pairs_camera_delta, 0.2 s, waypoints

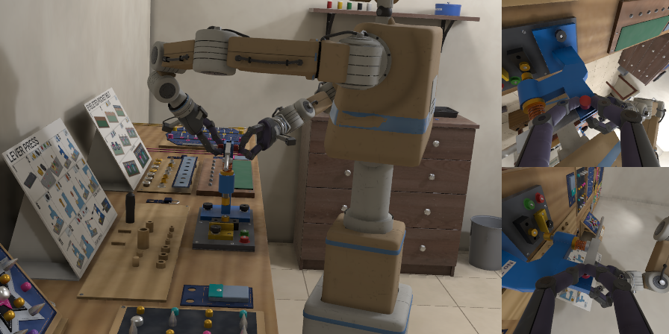R -21 -50 1664, -56 37 -74, 7 -87 -49, 0, tips 0 -6 145, 0 4 145. L -84 -54 1654, 53 59 60, -4 -70 72, 12, tips 0 15 146, 0 -14 146. Base. Camera 562, 5 -97 -24

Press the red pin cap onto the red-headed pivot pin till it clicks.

R: position x=+0 y=-1 z=+0 thumb thumb_x=+0 thumb_y=+18 thumb_z=-10 index index_x=+0 index_y=-26 index_z=-16 | L: position x=+1 y=+0 z=+0 grip=-12 thumb thumb_x=+0 thumb_y=-10 thumb_z=-4 index index_x=+0 index_y=+15 index_z=-6 | base forward=+0 left=+0 turn_left=+0.0
